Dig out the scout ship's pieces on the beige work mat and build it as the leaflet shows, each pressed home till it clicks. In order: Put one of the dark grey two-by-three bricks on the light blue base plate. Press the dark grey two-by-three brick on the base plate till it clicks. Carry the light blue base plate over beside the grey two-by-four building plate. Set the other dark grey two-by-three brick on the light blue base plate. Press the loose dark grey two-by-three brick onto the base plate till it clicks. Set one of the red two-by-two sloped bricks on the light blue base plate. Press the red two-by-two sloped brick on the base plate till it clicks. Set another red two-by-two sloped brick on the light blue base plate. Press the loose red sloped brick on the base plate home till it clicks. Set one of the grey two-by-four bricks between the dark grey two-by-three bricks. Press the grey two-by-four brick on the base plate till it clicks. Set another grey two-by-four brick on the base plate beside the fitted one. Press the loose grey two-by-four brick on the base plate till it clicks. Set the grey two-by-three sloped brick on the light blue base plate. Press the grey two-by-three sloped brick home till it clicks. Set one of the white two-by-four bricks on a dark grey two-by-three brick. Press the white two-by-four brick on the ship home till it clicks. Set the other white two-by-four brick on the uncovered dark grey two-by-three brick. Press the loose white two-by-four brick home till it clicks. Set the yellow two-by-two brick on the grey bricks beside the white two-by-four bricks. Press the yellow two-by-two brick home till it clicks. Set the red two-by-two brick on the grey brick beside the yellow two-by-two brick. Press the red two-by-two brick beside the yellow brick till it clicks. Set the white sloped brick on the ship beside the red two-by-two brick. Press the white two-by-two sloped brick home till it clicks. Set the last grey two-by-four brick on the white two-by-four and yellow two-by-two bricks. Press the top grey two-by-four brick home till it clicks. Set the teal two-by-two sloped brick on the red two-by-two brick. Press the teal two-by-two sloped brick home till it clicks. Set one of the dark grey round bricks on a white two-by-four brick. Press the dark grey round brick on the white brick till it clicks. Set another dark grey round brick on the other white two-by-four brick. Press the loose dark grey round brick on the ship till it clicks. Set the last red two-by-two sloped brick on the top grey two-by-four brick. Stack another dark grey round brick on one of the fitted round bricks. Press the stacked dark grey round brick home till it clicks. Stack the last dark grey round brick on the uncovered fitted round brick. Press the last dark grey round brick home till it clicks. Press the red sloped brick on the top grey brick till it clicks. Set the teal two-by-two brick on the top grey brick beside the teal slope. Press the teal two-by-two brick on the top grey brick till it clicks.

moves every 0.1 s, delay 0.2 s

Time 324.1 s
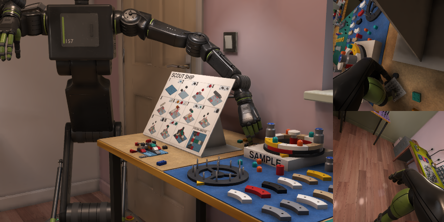C510 R368515619500600500503500400096t515488623i521606624m504606625r487607622l472604602e302497672 L581598646530594516509480598012t515472624i515434625m507457574r490460566l479461559e533508714

L501501507
L502499508
L502499510
L502498509
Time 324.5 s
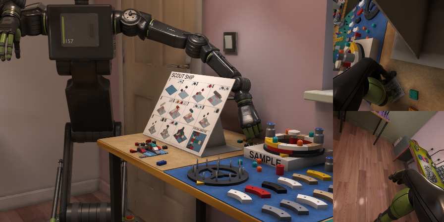C510 R368515619500600500503500400096t515488623i521606624m504606625r487607622l472604602e302497672 L582600648530594516509480598012t515472624i515434625m507457574r490460566l479461559e533509715

L501493505
L499488500500499501500
L494488496497497502500
L491492493494496504500
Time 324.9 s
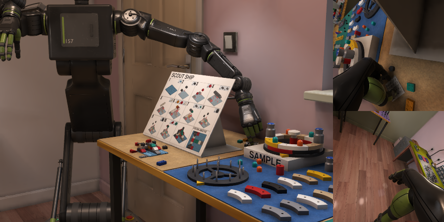C510 R368515619500600500503500400096t515488623i521606624m504606625r487607622l472604602e302497672 L583598651530594516509480598012t515472624i515434625m507457574r490460566l479461559e535507717

L491494492493496505500
L491495491492495505500
L489497490491494505500
L488500489490494505500
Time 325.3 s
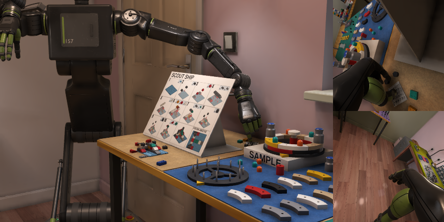C510 R368515619500600500503500400096t515488623i521606624m504606625r487607622l472604602e302497672 L580595647523597510504489599012t515472624i515434625m507457574r490460566l479461559e536506719

L492500493493496504500
hold
hold
hold
